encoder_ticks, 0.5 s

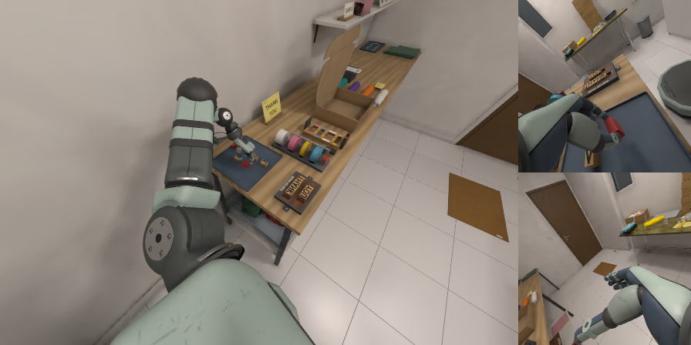R joints 158 69 68 141 73 14 68, 459 -225 385, 68 65 -33, 61 -76 -24, 81, tips 13 -10 103, 18 89 104, 3 90 105, -11 90 102. L joints 124 46 -40 71 -71 -48 -63, 380 473 68, -16 -9 -98, -50 87 0, 14, tips 13 -21 104, 13 -58 105, 5 -37 54, -8 -34 49. Torso joints 694. Base. Head 49 51. Camera 101 59 621, 40 47 -78, 76 -65 0
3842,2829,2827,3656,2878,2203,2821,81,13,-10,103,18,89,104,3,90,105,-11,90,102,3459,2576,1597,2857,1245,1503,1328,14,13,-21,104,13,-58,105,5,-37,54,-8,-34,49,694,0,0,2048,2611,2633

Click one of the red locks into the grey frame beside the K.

3842,2831,2827,3658,2878,2204,2821,81,13,-10,103,18,89,104,3,90,105,-11,90,102,3472,2382,1604,3076,1302,1602,1220,0,14,-37,100,15,-42,100,5,-38,52,-8,-35,48,695,0,0,2048,2611,2633
